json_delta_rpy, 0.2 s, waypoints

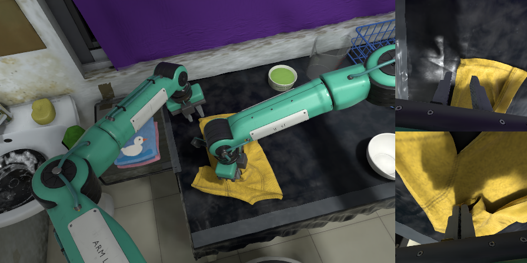R 486 59 787, -12 -22 -97, 85 -53 2, 2. L 710 126 818, -1 -27 -96, -2 -96 27, 31. Base. Camera 205 209 1536, 52 -9 -85, -25 -97 -6

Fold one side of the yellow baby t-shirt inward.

{"right": {"position": {"x": -2.0, "y": 3.7, "z": -2.0}, "rotation": {"roll": -1.4, "pitch": 0.7, "yaw": -3.0}}, "left": {"position": {"x": -0.5, "y": -0.9, "z": 0.3}, "rotation": {"roll": -0.5, "pitch": 0.0, "yaw": 0.0}}, "base": {"forward": 0.0, "left": 0.1, "turn_left": 0.0}}
